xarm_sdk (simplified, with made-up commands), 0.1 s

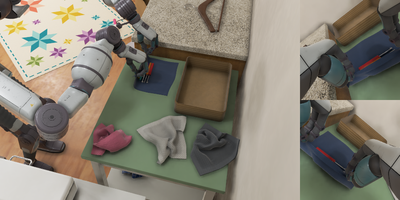R 696 143 77, 0 0 -100, 99 14 0, 0, tips 22 55 150, 30 67 153, 6 67 153. L 705 313 76, 0 0 -100, -100 6 0, 0, tips 22 -53 151, 30 -68 154, 6 -65 152. Camera 1004 -855 1079, -16 63 -76, 97 23 -1
right.set_servo_cartesian([695.8, 142.8, 76.9, 179.9, -0.2, 98.1])
right.set_gripper_position(0)
right.move_thumb(21.6, 55.1, 149.8)
right.move_index(29.6, 67.1, 153.2)
right.move_middle(6.4, 67.3, 152.5)
left.set_servo_cartesian([705.3, 313.0, 76.1, 179.7, 0.2, -93.2])
left.set_gripper_position(0)
left.move_thumb(21.8, -53.5, 150.6)
left.move_index(29.7, -68.2, 153.7)
left.move_middle(5.5, -64.8, 151.7)

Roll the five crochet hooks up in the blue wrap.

right.set_servo_cartesian([700.7, 143.2, 76.9, 179.9, -0.2, 98.1])
right.move_thumb(23.7, 66.6, 145.3)
right.move_index(29.3, 55.7, 148.6)
right.move_middle(6.7, 63.2, 150.5)
left.set_servo_cartesian([709.6, 312.9, 76.1, 179.7, 0.2, -93.2])
left.move_thumb(23.7, -68.2, 144.6)
left.move_index(29.2, -56.1, 148.7)
left.move_middle(5.8, -62.7, 150.7)
